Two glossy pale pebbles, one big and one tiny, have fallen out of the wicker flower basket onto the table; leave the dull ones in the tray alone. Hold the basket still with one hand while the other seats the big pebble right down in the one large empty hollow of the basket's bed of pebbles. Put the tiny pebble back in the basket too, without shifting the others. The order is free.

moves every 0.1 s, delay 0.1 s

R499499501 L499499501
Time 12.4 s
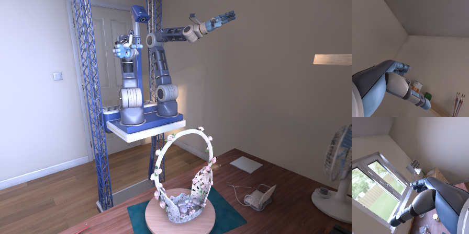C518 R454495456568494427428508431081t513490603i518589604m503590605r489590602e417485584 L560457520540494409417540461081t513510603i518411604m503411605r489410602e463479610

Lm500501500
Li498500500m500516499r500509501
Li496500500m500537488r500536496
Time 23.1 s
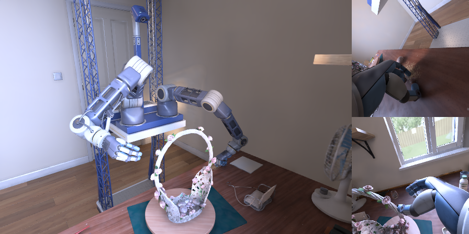C518 R467581401588542523526500403036t513515605i520563605m505564605r491534556e459518468 L570672528494600499596506527014t514479591i514440593m505463562r492466556e550563522

L500501502t499505502
L500500503t500498501i501506499
Lt501497500
Lt501497499i501506499
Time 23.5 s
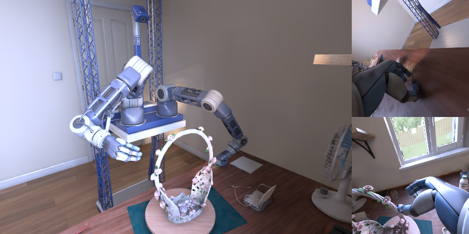C518 R467581401588542523526500403036t513515605i520563605m505564605r491534556e459518468 L570672528494600499596506527013t513478591i514442592m505463562r492466556e550563522

Lt501497499i500505500
Li501505500
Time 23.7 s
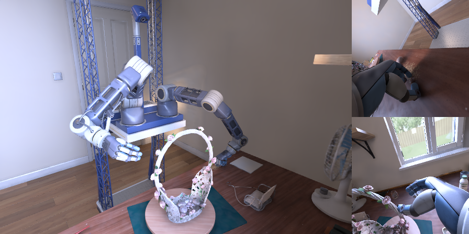C518 R467581401588542523526500403036t513515605i520563605m505564605r491534556e459518468 L570672528494600499596506527009t514476591i515446592m505463562r492466556e550563522

Lt501498500i501505500
Lt500503500i501505500
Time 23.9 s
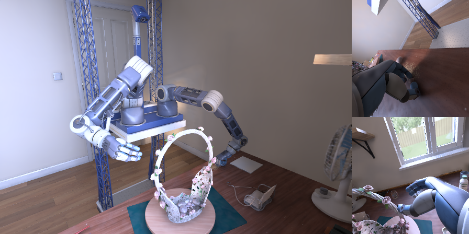C518 R467581401588542523526500403036t513515605i520563605m505564605r491534556e459518468 L570672528494600499596506527006t514475590i515449592m505463562r492466556e550564522

Li500505500
Li500505500
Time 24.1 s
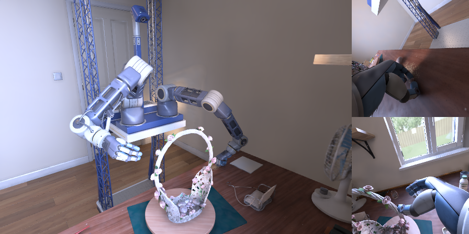C518 R467581401588542523526500403036t513515605i520563605m505564605r491534556e459518468 L570672528494600499596506527004t515474590i516452592m505463562r492466556e550564522

Lt500499500i500501499
Lt500496499i500502498m500500499r500500499
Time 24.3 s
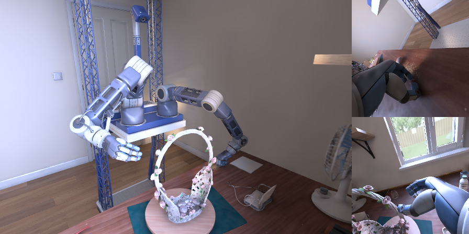C518 R467581401588542523526500403036t513515605i520563605m505564605r491534556e459518468 L570672528494600499596506527005t514477590i516455592m505463562r492466556e550564522

Lm500500497r500500497
Li500503499
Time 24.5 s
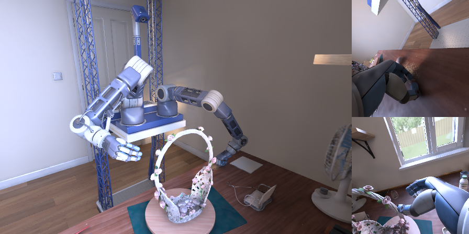C518 R467581401588542523526500403036t513515605i520563605m505564605r491534556e459518468 L570672528494600499596506527004t514476590i516455591m505463562r492466555e550564522

Lt500497499m500500497
Li501504499m500500497r500500498
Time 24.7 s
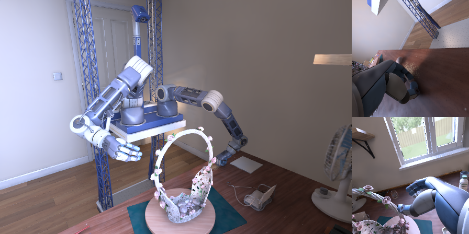C518 R467581401588542523526500403036t513515605i520563605m505564605r491534556e459518468 L570672528494600499596506527002t514474590i516455591m505463560r492466553e550564522

Lr500500498
Lm500500498r500500498
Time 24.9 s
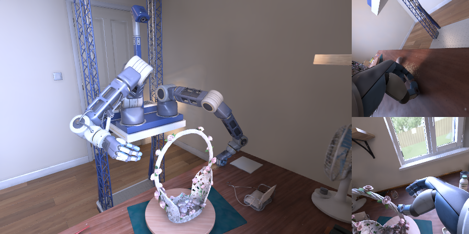C518 R467581401588542523526500403036t513515605i520563605m505564605r491534556e459518468 L570672528494600499596506527002t514474590i516455592m505463558r492466552e550564522

hold
L499498500
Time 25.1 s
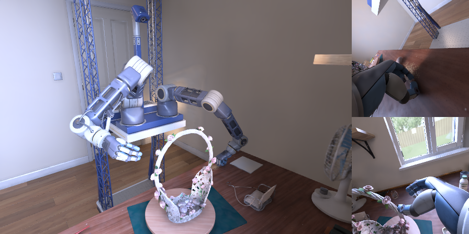C518 R467581401588542523526500403036t513515605i520563605m505564605r491534556e459518468 L570672528494600499596506527002t514474590i516455592m505463557r492466551e550564522

L499494500m500500499r500499499
L499490500499500500500
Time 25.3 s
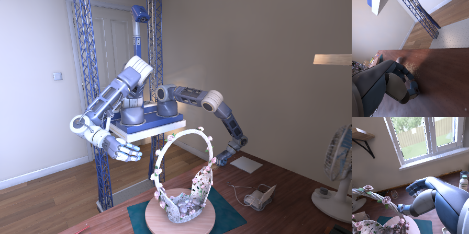C518 R467581401588542523526500403036t513515605i520563605m505564605r491534556e459518468 L570672528494600499596506527002t514474590i516455592m505463556r492466550e550563522

L497489496499499499500
L493491489499497499500
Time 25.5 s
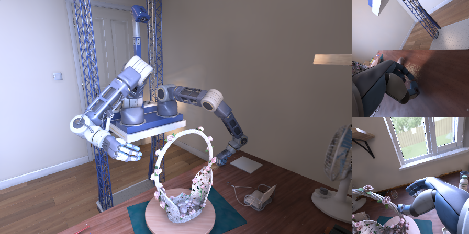C518 R467581401588542523526500403036t513515605i520563605m505564605r491534556e459518468 L570670528494600498596506527002t514474590i516456592m505463556r492465550e549562522

L486494478498494498500e487490488
L480496469497491497500
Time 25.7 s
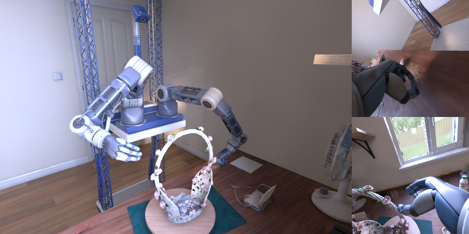C518 R467581401588542523526500403036t513515605i520563605m505564605r491534556e459518468 L569668526495600497596505529002t514474590i516456592m505463556r492465550e548559521

L476496463497490496500
L476496462497489496500
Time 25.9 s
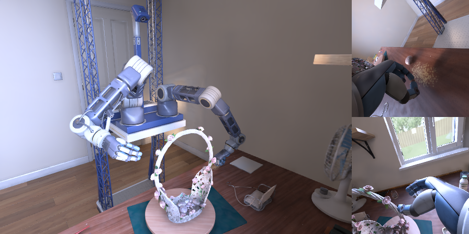C518 R467581401588542523526500403036t513515605i520563605m505564605r491534556e459518468 L565667519497600495594504535002t514474590i516456592m505463556r492465550e545557518

L476496462496489496500
L476497462496489496500
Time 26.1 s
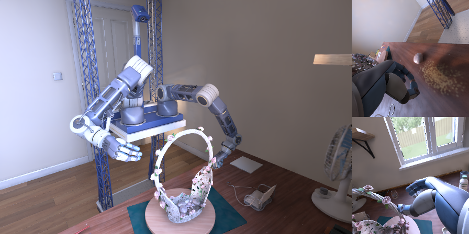C518 R467581401588542523526500403036t513515605i520563605m505564605r491534556e459518468 L560667511501600493591502542002t514474590i516456592m505463556r492465550e541553515

L476497461496490497500
L476496462496489497500
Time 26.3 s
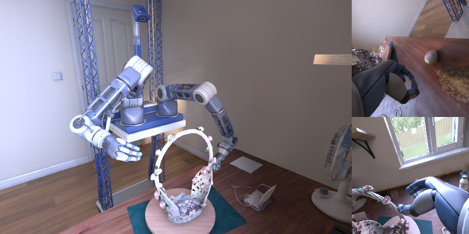C518 R467581401588542523526500403036t513515605i520563605m505564605r491534556e459518468 L555666502505599490587501549002t514474590i516456592m505463556r492465550e537550512

L476496462497489496500
L475496462497489496500e475490488
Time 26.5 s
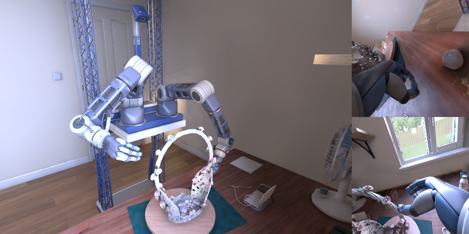C518 R467581401588542523526500403036t513515605i520563605m505564605r491534556e459518468 L550666494508599488583500556002t514474590i516456592m505463556r492465550e533547510

L475494463496489496500e475490489
L473491465496489496500e474488490
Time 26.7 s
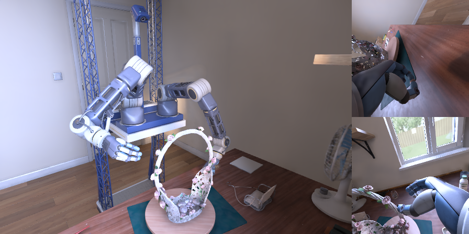C518 R467581401588542523526500403036t513515605i520563605m505564605r491534556e459518468 L545665485512599487578499562002t514474590i516456592m505463556r492465550e528545507

L470486467496489496500e471483491
L466483469496489496500
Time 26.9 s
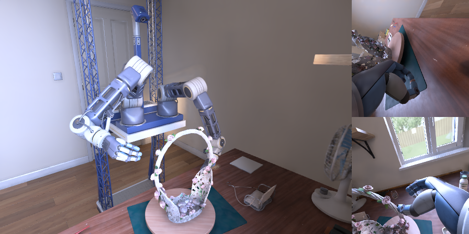C518 R467581401588542523526500403036t513515605i520563605m505564605r491534556e459518468 L540663478516598486573499569002t514474590i516456592m505463556r492465550e522542505

L464479472496489496500
L463476475497489496500t501498499i500504497
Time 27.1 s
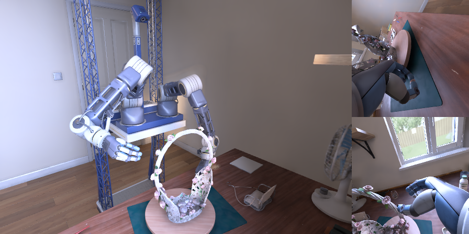C518 R467581401588542523526500403036t513515605i520563605m505564605r491534556e459518468 L533660471520597484567499574002t514474590i516456592m505463556r492465550e515538503

L463475476497490496500
L463475476496490496500e454480499
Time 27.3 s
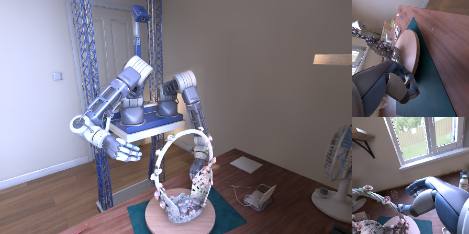C518 R467581401588542523526500403036t513515605i520563605m505564605r491534556e459518468 L525655465524596484560498580002t514474590i516456592m505463556r492465550e508533503

L464475475496489496500e452482501
L466476473497490496500e455486502
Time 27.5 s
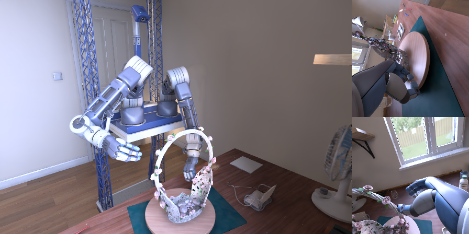C518 R467581401588542523526500403036t513515605i520563605m505564605r491534556e459518468 L518650460528595483554499584002t515474590i516456592m505463556r492465550e498528502

R500498502 L476481467497492497500
L486488461498494498500
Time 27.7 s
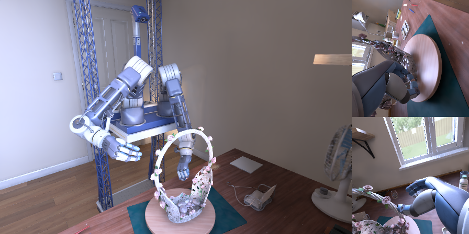C518 R467581401588542523526500403036t513515605i520563605m505564605r491534556e459518468 L510645454532593484548499588002t515474590i516456592m505463556r492465550e488525503

L498497459
L506503460
